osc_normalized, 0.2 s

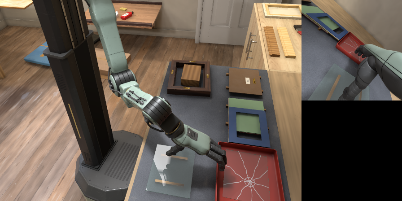R 598 -318 59, 3 -2 -100, 98 18 2, 115, tips 20 -35 135, 27 146 135, 5 147 136, -17 147 131. Base. Camera 691 -870 831, -31 68 -67, 92 38 -4

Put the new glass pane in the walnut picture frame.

[-0.247, -0.039, -0.044, 0.029, 0.008, 0.011, -1.00, 0.000, 0.000, 0.000, 0.000, 0.000, 0.000, 0.000, 0.000, 0.000, 0.000, 0.000, 0.000, 0.000, 0.000, 0.000]
